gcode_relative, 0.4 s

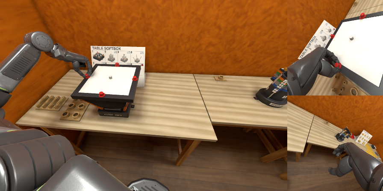R 414 -316 1142, 0 0 -100, 100 0 0, 50, tips 15 14 125, 24 79 125, 6 79 125, -10 40 66, -21 39 60. L 359 575 1050, 0 0 -100, -99 17 0, 9, tips 14 -33 124, 24 -58 126, 6 -57 125, -10 -43 56, -22 -42 51. Base. Head 30 43. Camera 78 43 1394, 60 37 -71, 50 -86 -2

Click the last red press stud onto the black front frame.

T1 G91 G1 X0.0 Y0.0 Z0.0 A0.0 B0.0 C0.0 S50.2
T2 G91 G1 X0.0 Y-0.1 Z1.5 A0.0 B0.0 C0.0 S0.0
T2 M100 (thumb) -1.2 5.2 2.0
T2 M100 (index) -0.6 0.1 -0.8
T2 M100 (middle) 0.3 -0.4 0.3
